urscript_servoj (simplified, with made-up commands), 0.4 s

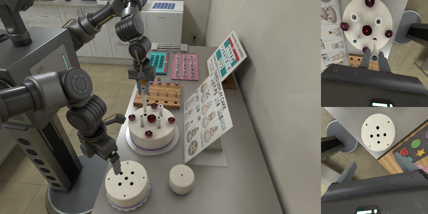R joints 131 40 -121 126 -70 23 -73, 432 -283 1044, 0 0 -100, 91 -42 0, 110. L joints 123 13 -110 109 -69 26 96, 471 92 1049, 0 0 -100, -100 0 0, 24. Torso joints 710. Base. Camera 670 -595 1579, -13 74 -66, 98 17 0
right: servoj([2.2888, 0.7021, -2.1095, 2.2012, -1.2235, 0.4042, -1.2806])
right: rq_move(0)
left: servoj([2.1424, 0.2247, -1.9121, 1.8997, -1.1985, 0.4594, 1.6669])
left: rq_move(201)
set_torso([0.710])
set_base([0.000, 0.000, 0.0000])

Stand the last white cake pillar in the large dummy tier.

right: servoj([2.2885, 0.7029, -2.1099, 2.2009, -1.2233, 0.4041, -1.2816])
left: servoj([2.1275, 0.2232, -1.9116, 1.9068, -1.1923, 0.4446, 1.6763])
left: rq_move(207)
set_base([0.000, 0.000, 0.0005])
